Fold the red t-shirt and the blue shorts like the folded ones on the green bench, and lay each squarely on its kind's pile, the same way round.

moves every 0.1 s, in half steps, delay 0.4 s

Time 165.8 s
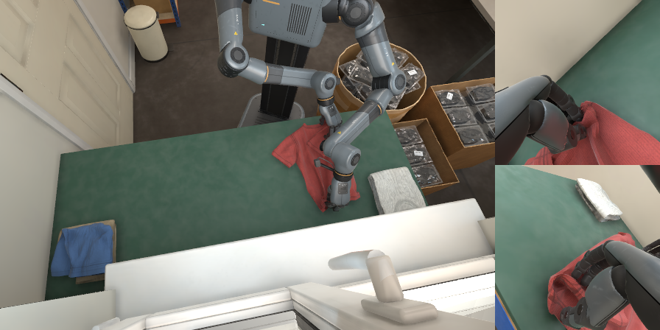C568 R590738393496600498555501417044t517516624i526577625m506577625r485577621e490666414 L581739311500600501496500600000t516460622i524446625m506445624r487452621e633687409

L503494488
L503494488500502500500
L503496490500502500500
L501496492500502500500
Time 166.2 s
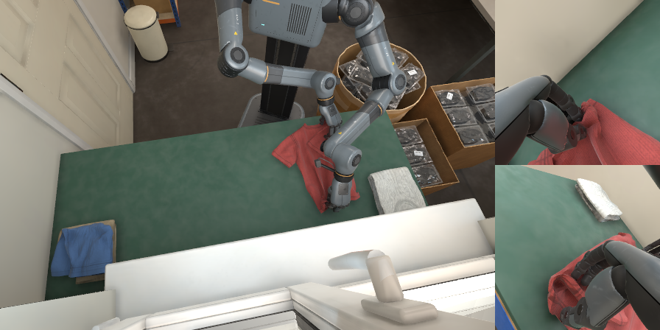C568 R590737393496600498555501417044t517516624i526577625m506577625r485577621e490666414 L582737310500600500498500600000t516460622i524446625m506445624r487452621e634686409

L501496492500502500500
hold
hold
hold
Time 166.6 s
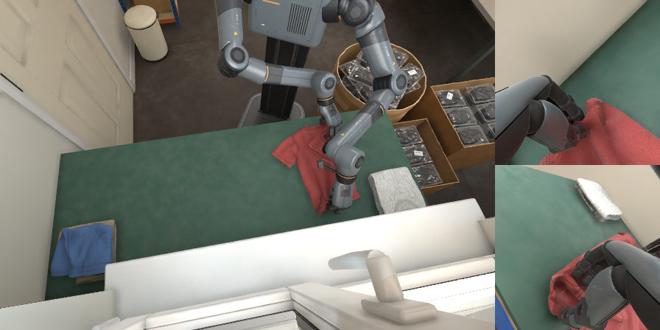C568 R590738393496600498555501417045t517516624i526577625m506577625r485577621e490666414 L582736308500600500500500600000t516459622i524446625m506446624r487452621e633686407

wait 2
Rt500501500i500501501m500499500r500498500 L500504500m500511495
Ri500500501r500495500 L500506502t505475488i499517492m500507496r500497501
Rt501515498i499492499m500496499r500494500 L500506498t502496497i500500498m500495499r499488501
Rt502529493i499484497m500491498 L501506494t501516501i501485499m500484500r498478501
R498506502t503535489i498479495m500489497r500497500e500508502 L501504492t501521502i502483500m500483500r498483500
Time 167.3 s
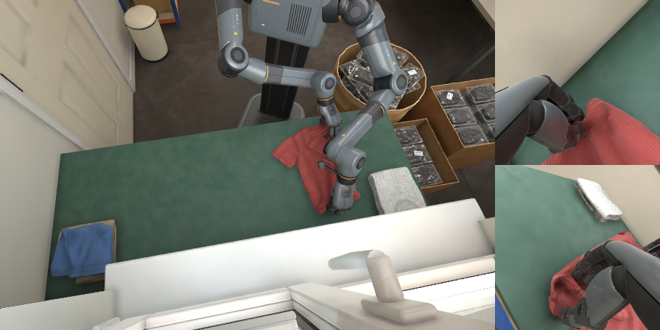C568 R590738393496600498555501417044t517516624i526577625m506577625r485577621e490666414 L582736308500600500500500600000t516459622i524446625m506446624r487452621e633685407

R498500504t502521493i499483496m500491498r500495500e495514506 L499502490t501523502i502482501m500485501r499491499
R498492504t500503500i499493499m500495500r501494500e495514506 L499502492t500511501i501491501m500494501r499493499
R498482502t499493503i500498500r501493500e492508503 L499500492t500503500i500497500m500498500
R496470498502496496500t499491504i500499500m500499501r501494500e480500500 L501498492
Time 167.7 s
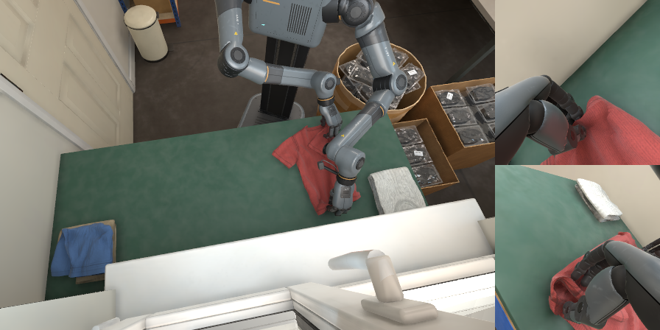C568 R591738392496600498555501417018t518536620i526569624m506571623r485571621e490666414 L582737307500600500500500600011t517465622i525439624m506436624r486437622e633686407

R490462495503490492500t499491504i500501501m500499501e466488495 L501494490
R481456490503486494500t499493503i500502501m500500501r500497500e463474490 L499492492t500499500
R471454487502482498500t499495502i500502501 L499490492
R459458484502478498500m500499501r500498500 L499484494498504500500
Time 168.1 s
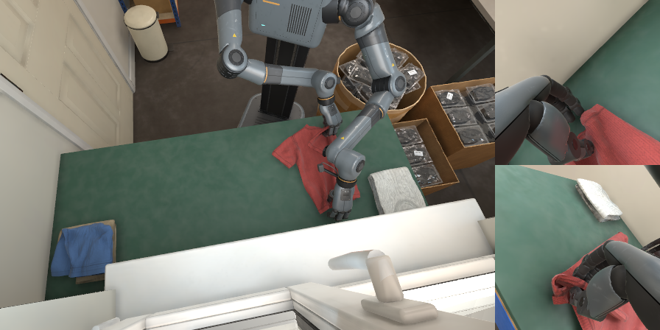C568 R590735393495600499556502417004t518542619i525561623m506564623r486564621e488668415 L582737305500600500500500600038t517481623i526427625m506427625r485428621e631686405

R450464481502474500500t500489501i501507501m500506501r499509500 L498478496498508500500
R440474478500472500500t500487501i501510501m500509501r499513500 L496472498498514500500
R459486486500482500500 L494480497500512500500
R484496494
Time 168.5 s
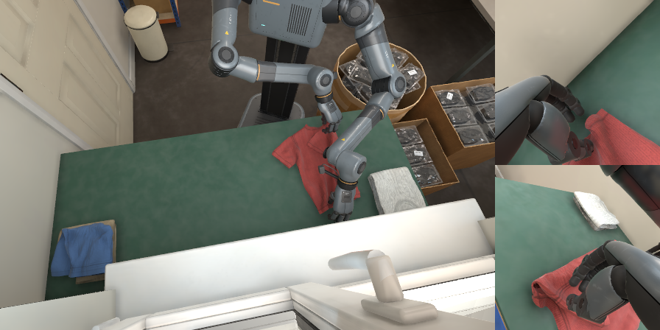C568 R585725390499600501565501424013t517534622i525563624m506564624r486560621e477662413 L582735303500600500501500600037t517480623i526427625m506427624r485427621e631685404

L502500500
hold
hold
hold
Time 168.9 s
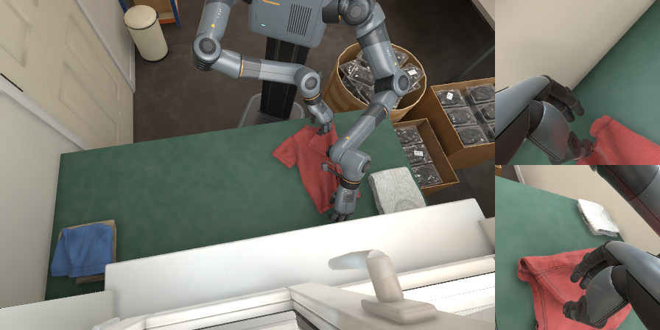C568 R575720387499600500577501436034t517522623i526572625m506572625r485572621e468656413 L581731302500600500509500600036t517480623i526427625m506427624r485427621e632683403

R482498494500494500500t500497500i500503500m500503500r500503500 L498492502500508500500t500501500i500499500m500499500r500499500
R465496486500488500500 L496486502500516500500
R450496479500484498500 L494482501500522500500
R442496476500480498500i500501500 L492480501500528500500
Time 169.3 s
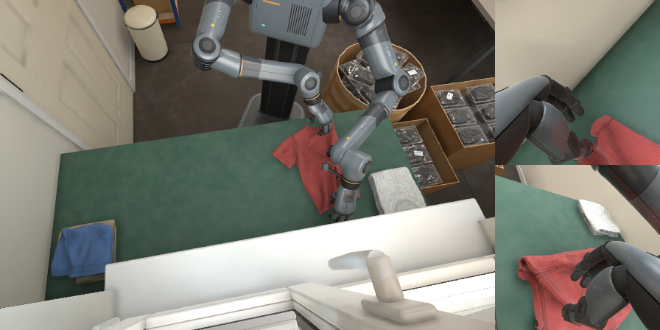C568 R576721387499600500577501436036t517521623i526573625m506573625r485573621e468656413 L582731302500600500509500600036t517480623i526427625m506427624r485427621e632683403

R438498474500476498500 L492480501500530500500
R442498474502476498500 L492486503500532500500
R446500473502478500500 L494492503500532500500
R448502473500480500500e486450503 L492496503502530500500
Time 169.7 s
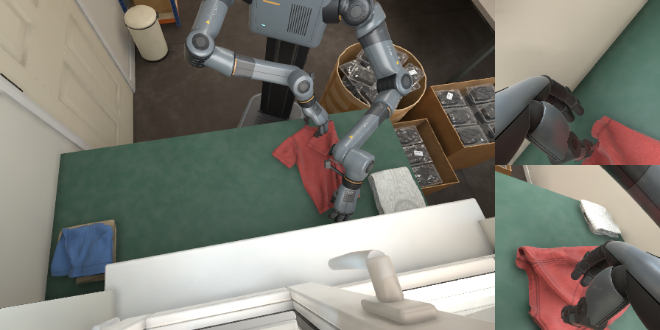C568 R567720383499600500582500443041t517518623i526575625m506576625r485576621e459651415 L581728303500600500522500598038t517480623i526426625m506426624r485426621e635680403

R452504473500480500500e490454503 L492502503502530500500
R454506473500480500500e496464502 L490504503500530500500e500494498
R458510474500480500500e498476502 L488504503500530500500e497490490
R460514474500480498500e496494502 L488506503500532500500e497492492
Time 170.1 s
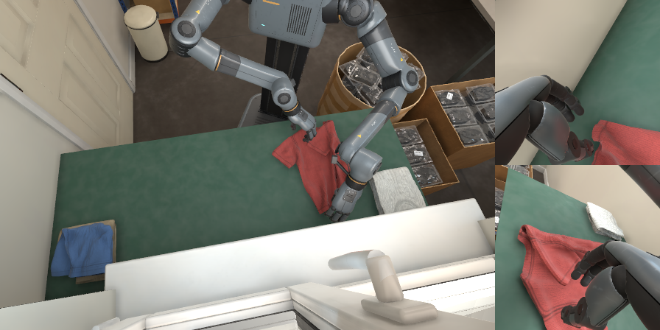C568 R555720377500600500591500459041t517518623i526576625m506576625r485576621e453641417 L579725303500600500544500590038t517480623i526426625m506426624r485426621e636676401

R462516476500480498500 L492508503500532500500e493492489
R466518479500480500500 L491510505500530500500
R470520479500482500500 L491512507500530500500
R474526481500482498500 L491520507502532500500
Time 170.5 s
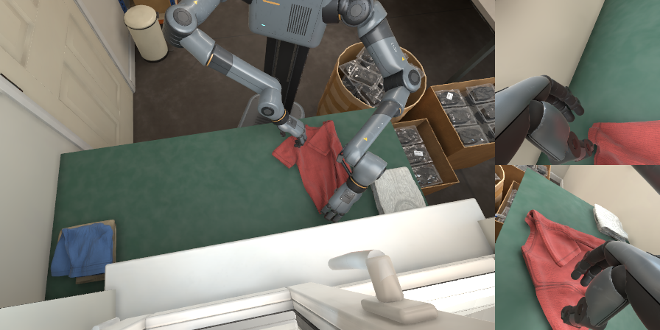C568 R545722371501600499596499473041t517518623i526576625m506576625r485576621e451636418 L576726304500600500564500577038t517480623i526426625m506426624r485426621e636674399

R476534481500482498500 L491526507502532500500
R478540482500482498500 L493530507500528500500
R485534486500486498500 L497526506500522500500
R491524491500490500500 L497520506500516500500
